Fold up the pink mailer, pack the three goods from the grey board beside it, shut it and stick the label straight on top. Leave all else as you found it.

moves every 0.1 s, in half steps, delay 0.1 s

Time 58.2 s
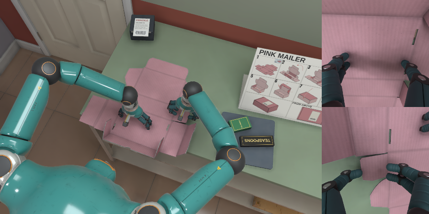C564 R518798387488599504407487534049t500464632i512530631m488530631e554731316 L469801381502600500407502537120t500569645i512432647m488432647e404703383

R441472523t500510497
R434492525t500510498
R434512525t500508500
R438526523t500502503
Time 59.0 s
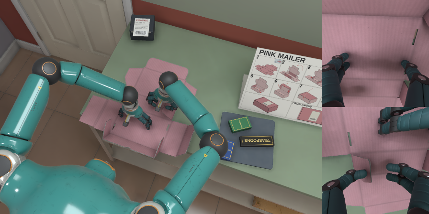C564 R494795396487599505407487533039t500474629i512530631m488530631e541732329 L469801381502600500407502537120t500569645i512432646m488432646e405704383

R479536510
R489528505t500497500
R498516503
hold
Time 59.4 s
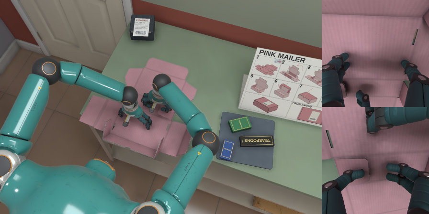C564 R489802398487599505407486533044t500469630i512530631m488530631e536736331 L469801381502600500407502537120t500569645i512432646m488432647e404703383

hold
R502502501 Li500505502
hold
R504498501t500503500i500495500m500495500 L498526499501500506500
R511490498498500499500 L498528499502500508500t500493503
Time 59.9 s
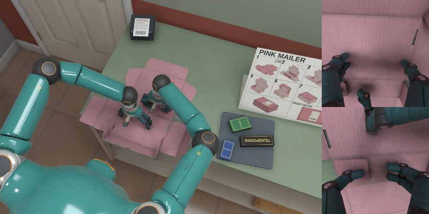C564 R489803398487599505407486533045t500468630i512530631m488530631e536737331 L469801381502600500407502537120t500569645i512432647m488432647e404703383

R523480494498500496500t500505500i500495500m500495500
R533474491497500493500t500505500i500495500m500495500e519474494 L499532497502500511500
R541476489496500492500i500495500m500495500e520472492
R544482489495500494500t500503500i500495500m500495500 Lt500494501
